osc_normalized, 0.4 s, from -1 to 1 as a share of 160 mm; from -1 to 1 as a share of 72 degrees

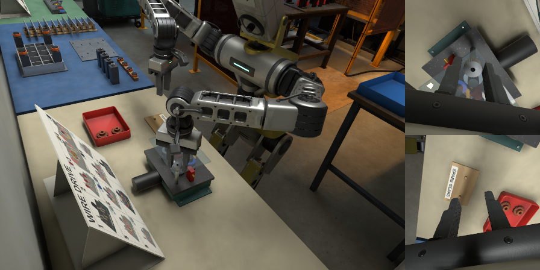R 360 -122 1022, 1 0 -100, 92 40 1, 36. L 494 144 949, 0 1 -100, 53 -85 -1, 32. Base. Camera 857 584 1517, -56 -55 -62, -75 65 10

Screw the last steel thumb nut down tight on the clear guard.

[0.000, 0.000, 0.000, 0.000, 0.000, 0.000, 0.34, 0.000, 0.000, 0.000, 0.000, 0.000, 0.183, 0.59, 0.000, 0.000, 0.000]
